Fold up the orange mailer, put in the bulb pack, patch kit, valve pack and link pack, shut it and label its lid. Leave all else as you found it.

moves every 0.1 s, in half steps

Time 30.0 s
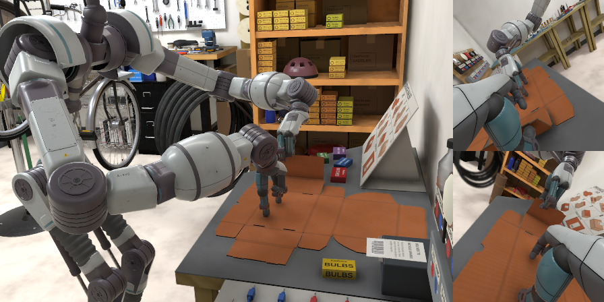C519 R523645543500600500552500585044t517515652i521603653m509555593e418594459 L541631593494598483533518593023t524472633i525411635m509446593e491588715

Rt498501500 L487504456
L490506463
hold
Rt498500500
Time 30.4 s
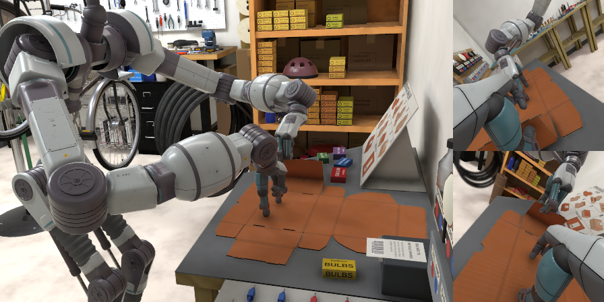C519 R523645543500600500552500585044t517515652i521603653m509555593e418594459 L539631588494598483533518593023t524472633i525411635m509446593e492590711

Ri500504500 L502504499
hold
L504500500e502492506
Re498502501 L513478521
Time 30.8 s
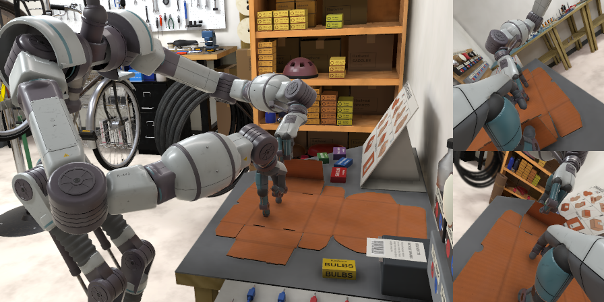C519 R523645543500600500552500585044t517515652i521603653m509555593e418594459 L539631588494598483533518593023t524472633i525411635m509446593e492590712

L522458534502498499500
L537460507506492498500
L546482458508488499500
L555498416512482497500
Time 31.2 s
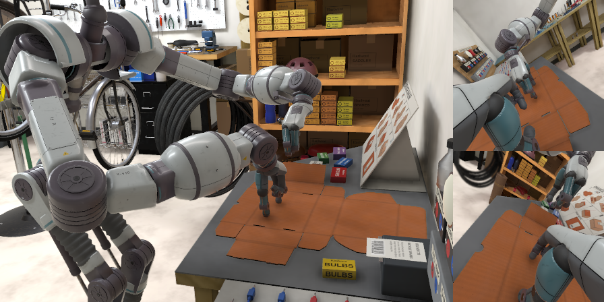C519 R523645543500600500552500585044t517514652i521603653m509555593e418594459 L546624587496599486527515595023t524472633i525411635m509446593e496586710

L556508404514480497500
L538506433509486496500
L517504474
hold
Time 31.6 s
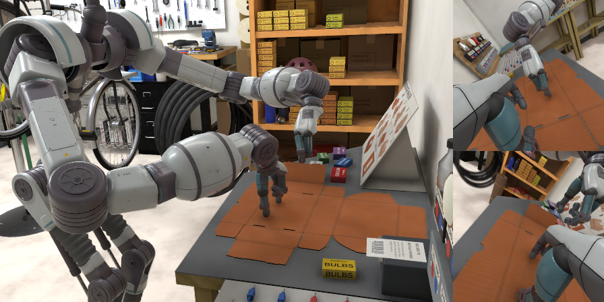C519 R523645543500600500552500585044t518515652i522604653m509555593e419593459 L552625576498600492520509598023t524472633i525411635m509446593e502587698

L503504501
hold
hold
hold
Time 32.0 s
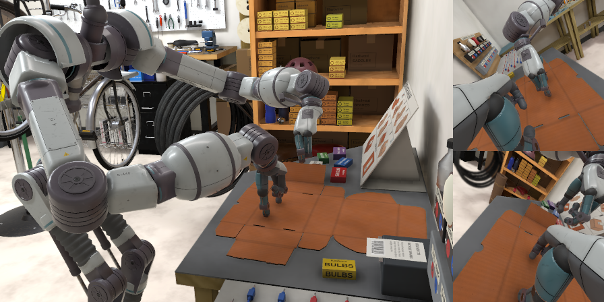C519 R523645543500600500552500585044t517515652i521603653m509555593e418594459 L552625576499600491520509598023t524472633i525411635m509446593e502587698

L501504497
hold
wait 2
Li500500501
Lt501503505i499496507
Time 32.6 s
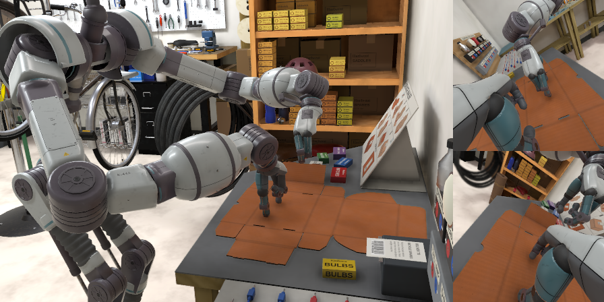C519 R523645543500600500552500585044t517514652i521603653m509555593e418594459 L552625576499600491520509598023t524472633i525411635m509446593e502588698

Lt500513515i497483516
Lt501528519i496469517
Lt499533514i498470511
Lt499528505i500478502
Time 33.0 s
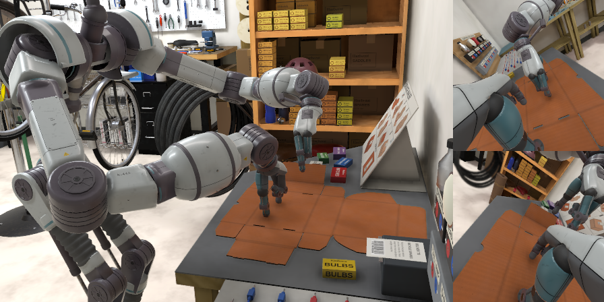C519 R523645543500600500552500585044t517514652i521603653m509555593e418594459 L552625576499600491520509598064t525498653i521380654m509446593e502588698

Lt497515499
Ri499505501 Lt498507499
hold
Li500499500
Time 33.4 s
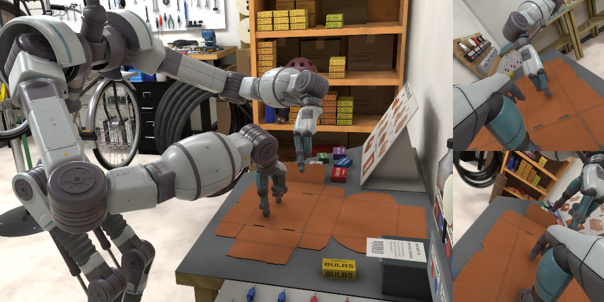C519 R523645543500600500552499585044t517514652i521603654m509555593e418594459 L552625576499600491520509598084t522513652i522371653m509446593e502588698

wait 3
Ri499505500
hold
Ri500505499
hold
Ri500505499
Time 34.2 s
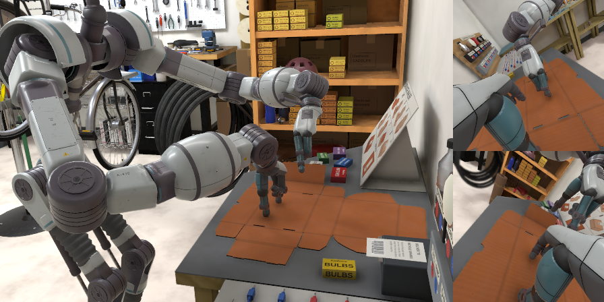C519 R523645543500600500552500585044t517515652i521603653m509555593e418594459 L552625576499600491520509598084t522514652i522372653m509446593e502588698

hold
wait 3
Ri500504501
hold
hold
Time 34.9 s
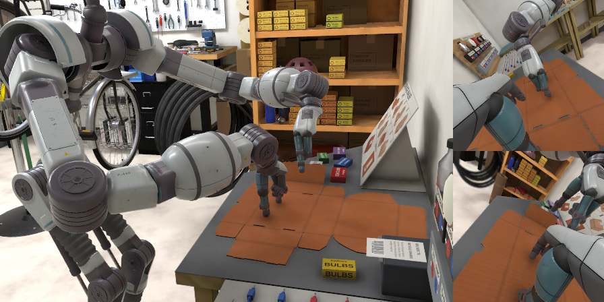C519 R523645543500600500552500585044t518515652i522603653m509555593e418593459 L552625576499600491520509598084t522514652i522372653m509446593e502588698

hold
hold
hold
hold
Ri499505500
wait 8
Ri500504501
hold
hold
Rt498501499
hold
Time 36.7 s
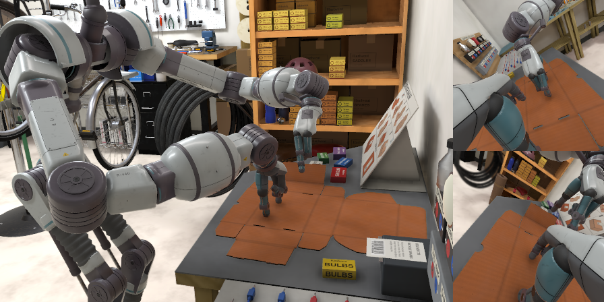C519 R523645543500600501552499585044t517514652i521603654m509555593e418594459 L552625576499600491520509598084t522514652i522372653m509446593e502588698

hold
Rt498501500i499505500
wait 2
Ri500505499
R502514499t501499503i500508501
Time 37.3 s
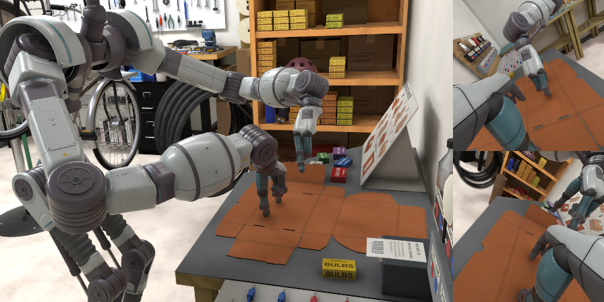C519 R523645543500600501552499585044t517514651i521603653m509555593e418594459 L552625576499600491520509598084t522514652i522372653m509446593e502588698

R502494499t502498503i500509501
R507480484500500500500t504499499i500498495 L507508495503500501500
R519474456506500498500t505504491i502488488 L514516486
R527478429507500495500t504509482i502487487 L516522476504500499500t499491502i499503501
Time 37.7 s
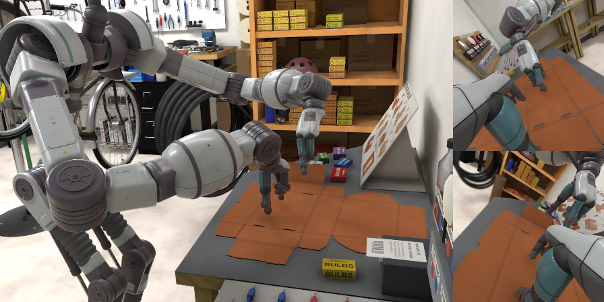C519 R526641538501600502552498585040t522517648i522599646m509555593e418592458 L554627574498600492520508598084t522514652i522372653m509446593e503588696

R534486418509500494500t503509482i503491486 L519528471506500498500t499487502i499507501
R536488417509500494500t501505489 L521528472t500485501i500510501
R536486419509500496500t501504495i501496495 L522528474504500500500t500488500i500510500
R534486419509500496500t500500499i500500501e496486491 L522528474504500499500t500497500i500507499
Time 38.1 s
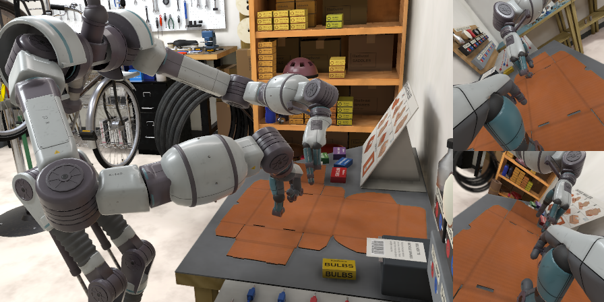C519 R533638522504600508552491585028t524525633i525592635m509555593e415590455 L558632569498600496520505598061t522497653i521386655m509446593e505590689

R533488420507500495500t501506499i501494500m500500498 L519528473506500498500t500497500i500500499
R534488418507500495500t500498501i500499500m500499500 L519528473506500498500i500502500
R533488420507500495500t500501500i500497499 L519526473t500495500e514500464
R532494423507500495500t500501500m500500501 L518526475504500499500t500490501i501509501m500500497
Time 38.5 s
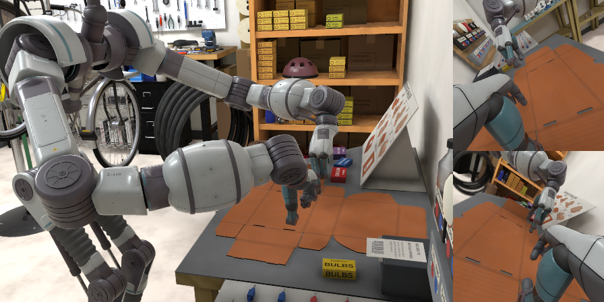C519 R540635505508599513551485585025t524526634i525589635m509554593e416588455 L562638563499600499520501598057t522494653i521388655m509446593e508590681

R527508427505500496500t500502500 L515528483t499500500i500501500m499500500
R518526432504500499500t500501500 L509526490t500503500m500500501
R507548441 L504526494
R499558455 L501524497
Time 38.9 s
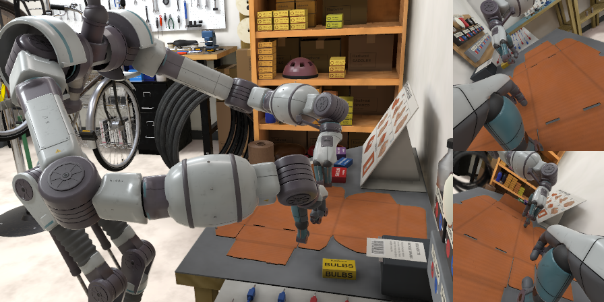C519 R542642492508598516551482584024t524528633i525589635m509554593e418589456 L564643561500600500520500598057t521495654i521389655m509446593e508591677

R499552477499502498500e496512506 L498520501
R501538491e500508504 L498516501
R500532500e500508504 L501514502
R500526504 L500520500
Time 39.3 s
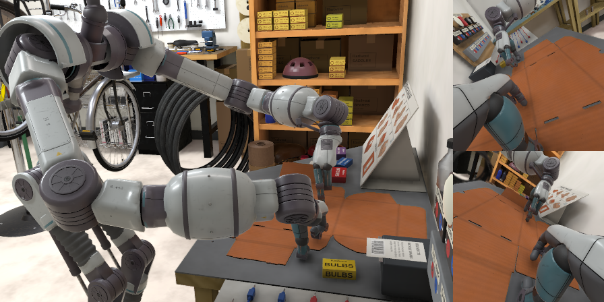C519 R542649491509598516551482584024t524528633i525588635m509555593e417592457 L564644561500600500520500598058t522495653i521389655m509446593e508592677

R504514511 L501526502
R508508514 L501528502
R510508520
R512508519 L501528502
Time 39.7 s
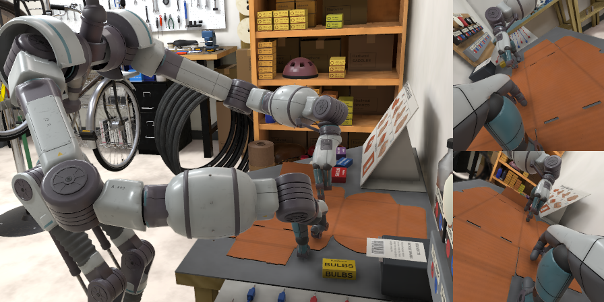C519 R543649492510598515552482584024t524527633i525588635m509555593e418592458 L564644561500600500520500598058t521496653i521389655m509446593e508592676

R511508522 Lt500499500
R509508518
Rt501502500
R508510514 Li501499500
Rt501503500
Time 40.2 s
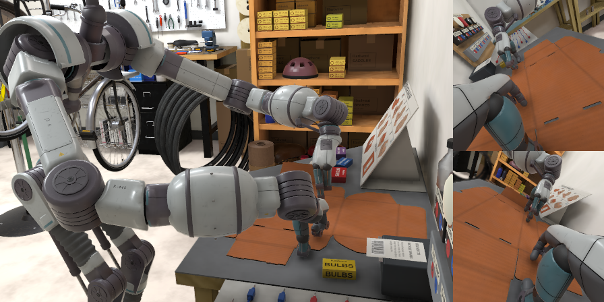C519 R544649494509598515551483584026t524525634i525588635m509555593e419593459 L564644561500600500520500598058t521496653i521389655m509446593e508593676

Rt501504500 Lt500498500
R507508512t501505499 Lt500497500
R505498513 Li501499500
R504484511
R506468515t502507498 Li501499500
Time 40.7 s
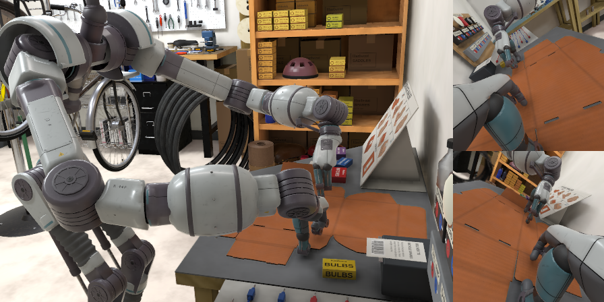C519 R544647494509598515551482584027t523525635i525588635m509555593e419592458 L564644561500600500520500598058t522496653i522389654m509446593e508593677

R508456520
R511452528t503508497 Lt500497501
R514456535t503509497
R518464540e517486500 Lt500496501
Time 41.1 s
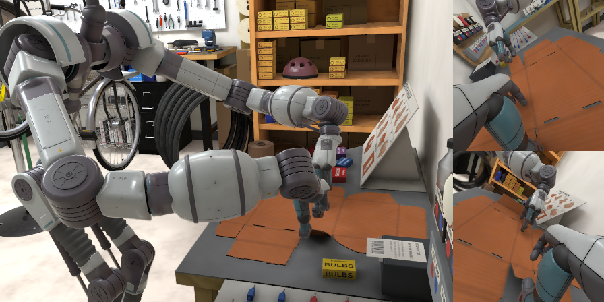C519 R545637498510598515551482584024t523527632i525588635m509555593e419589457 L564644561500600500520500598058t521496653i522389654m509446593e508592676

R518474545t504507499e518488501
R519482548
R521490552
R523496551t500498502
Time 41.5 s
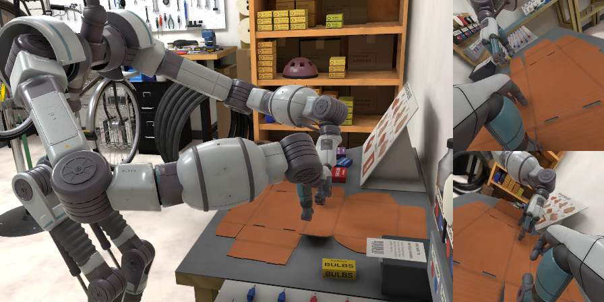C519 R548633507509598515551482584018t526533632i525588635m509555593e423588458 L564644561500600500520500598058t522495653i522388654m509446593e508592676

R523498547t498495502 L499528503500500500500
R522510545t498495501 Lt500498500
R522516545
R521526541 Lt500498500i500501501
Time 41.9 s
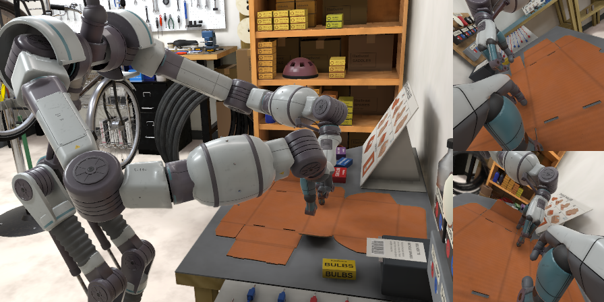C519 R552634517510598515551482584023t525528633i525588635m509555593e428590462 L564644561501600500520500598058t521495653i522388654m509446593e508592677

R518532540
R517538536e516510519
R515540533
R516542528 Li501501500
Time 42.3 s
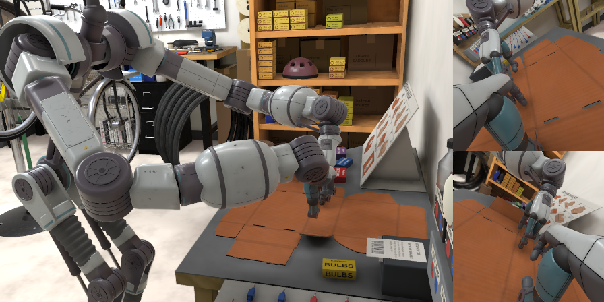C519 R555641524510598516551482584023t525528633i525588635m509555593e431592466 L564644561501600500520500598058t521495653i521389655m509446593e508592677

R512546525
R510532515
hold
hold
hold
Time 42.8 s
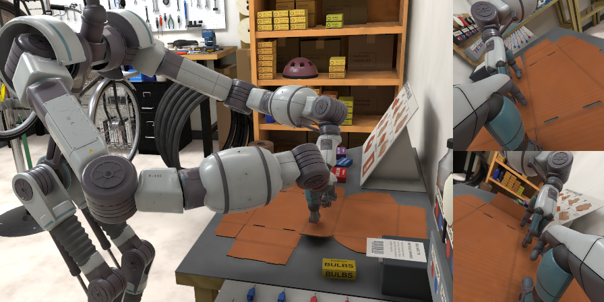C519 R556646527510598516551482584023t525528633i525588635m509555593e433595469 L564644561501600500520500598058t521496653i521389655m509446593e508592677

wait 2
R504504499
R506506498
R506508498
hold
R504504499
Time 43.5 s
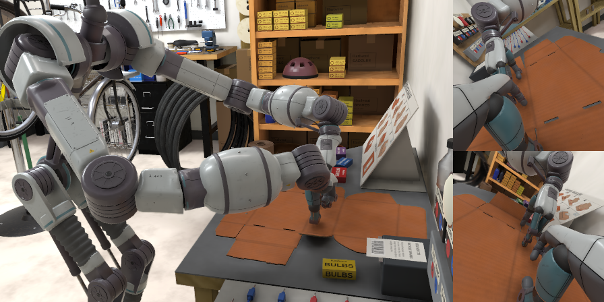C519 R556646527510598516551482584023t525528633i525588635m509555593e433595470 L564644561501600500520500598058t521496653i521389655m509446593e508592677

hold
Lt500497500
R501494497
R499464492
R495442476
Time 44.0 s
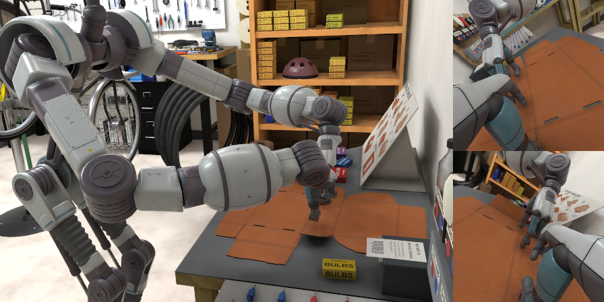C519 R556642526510598515551482584023t525528633i525588635m509555593e433594469 L564644561500600500520500598058t521496653i521388655m509446593e508592677

R485454448 Li500502501
R473486422e468482463
R467504406e458488461 Lt500497501
R465506402e457490463
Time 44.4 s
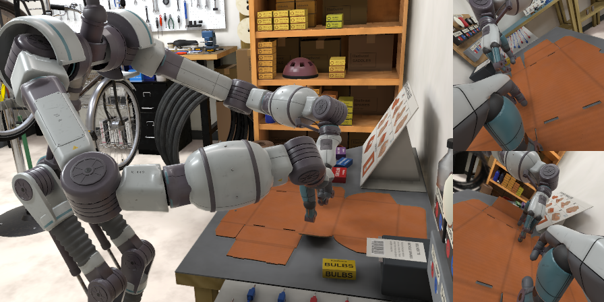C519 R551637513510598515551482584023t525528633i525588635m509555593e426590462 L564644561500600499520501598058t521496653i521389655m509446593e508593677

R465508402e458494470 Li501498500
R467512408e461492473 Lt501494500i501501500m500500499
R475526422 Lt501488500i501507500m500500496
R481546443 Lt501481500i501515501
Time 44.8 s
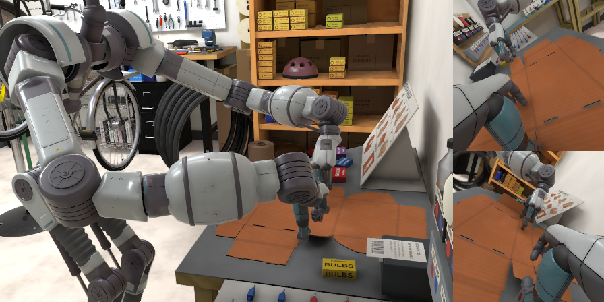C519 R544639495510598516551481584023t525528633i525588635m509555593e418589456 L564644561501600500520500598057t521495653i521388655m509446592e508593677

R492554469 Li501517500m500500496
R500552489 Lt501486500i501513500m500500496
R505546502 Lt500494500i501507500m500500496
R506538504 L501530504t500499500i501503500m500500496
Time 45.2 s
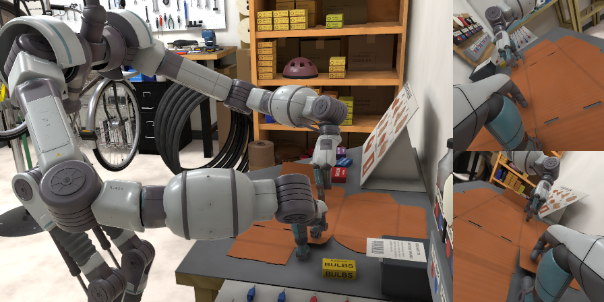C519 R542650491510598516551481584023t525528633i525588635m509555593e417593458 L564644561501600500520500598048t521488653i521394655m509446586e508592676

R507520508 Lt500502500i501501500m500500496
R508514514t499499501 Lt500503500i500499500m500500496
R512512519 Lt500504500m500500499
R513512523 Lt500504500i500497500m500500502
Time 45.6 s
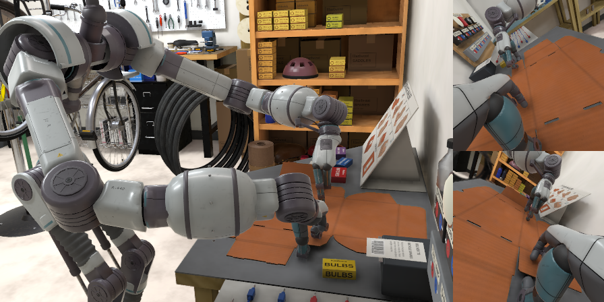C519 R543650493510598515552482584023t524528632i525588635m509555593e418593458 L564644561501600500520500598048t521488653i521394655m509446583e508592676

R512512523i500501500 Lt500505500m500500504
R510510520t500499502 Lm500500504
R509510516 Lm500500504
R506512510t501500501 Li500496500m500500503
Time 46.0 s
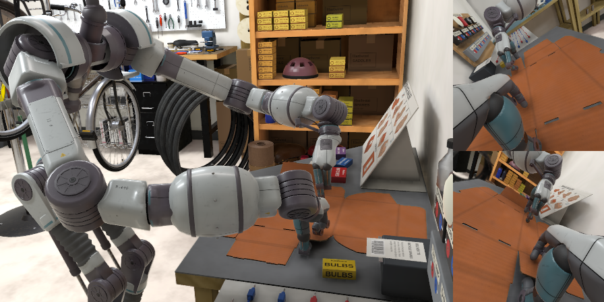C519 R544649495509598515552482584025t524527633i525589635m509555593e419593459 L564644561501600500520500598048t521488653i521394655m509446588e508592676

Lt500506500m500500503
hold
Rt501501501i500499500
R503502503 Lm500500501
R503490501e499490492
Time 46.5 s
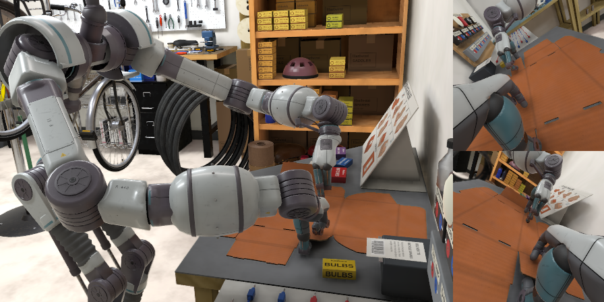C519 R544649496509598515551482584024t524528634i525588635m509555593e419593459 L564644561501600500520500598048t521488653i521394655m509446590e508592676

R504472505 Lm500500501
R507458506t500500499
R509454516 Li500496500
R513456521
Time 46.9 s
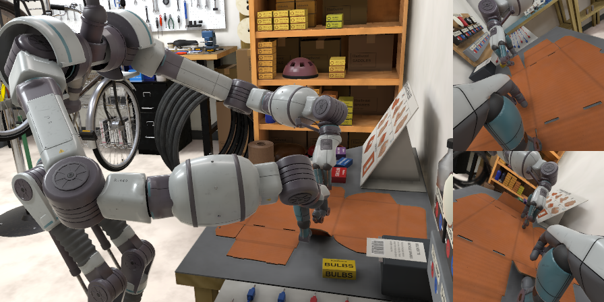C519 R545640498510598515551482584024t524528633i525588635m509555593e419590458 L564644561501600500520500598048t521488653i521393655m509446591e508592676

R514464529
R516470535
R518476540
R522482543
